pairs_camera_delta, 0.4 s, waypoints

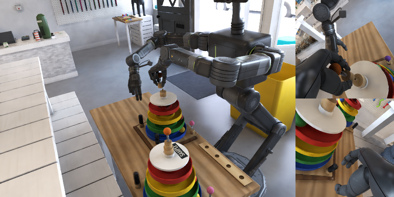R -52 -15 1381, 10 87 48, 3 48 -88, 49, tips 15 15 124, 23 79 125, 6 79 125, -10 41 66, -21 39 60. L 67 -81 1218, 10 87 48, 64 31 -71, 19, tips 15 -28 124, 24 -63 126, 5 -63 125, -10 -42 56, -22 -42 51. Base. Camera 845, -10 -87 -48

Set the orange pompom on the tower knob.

R: position x=+0 y=+0 z=+0 grip=-1 thumb thumb_x=+0 thumb_y=+0 thumb_z=+0 index index_x=+0 index_y=+0 index_z=+0 middle middle_x=+0 middle_y=+0 middle_z=+0 ring ring_x=+0 ring_y=+0 ring_z=+0 little little_x=+0 little_y=+0 little_z=+0 | L: position x=+11 y=+2 z=+2 grip=-15 thumb thumb_x=+4 thumb_y=-27 thumb_z=-9 index index_x=-3 index_y=+17 index_z=-6 middle middle_x=+0 middle_y=+10 middle_z=-4 ring ring_x=+0 ring_y=+0 ring_z=+0 little little_x=+0 little_y=+0 little_z=+0 | base forward=+0 left=+0 turn_left=+0.0
